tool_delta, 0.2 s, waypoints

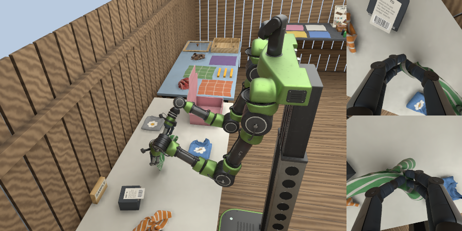R -116 1083 1366, -25 97 6, 52 8 85, 0, tips 0 -6 141, 12 10 145, -12 8 145. L -193 1084 1125, -25 97 6, -33 -15 93, 0, tips 0 4 145, 12 -4 147, -12 -4 147. Base. Camera 1299, -4 56 82, 100 7 0

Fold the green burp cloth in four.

R521502477501504501500t500514493i500484493m500485493 L509516475497504502500t500476485i500521488m500521488 B500500500
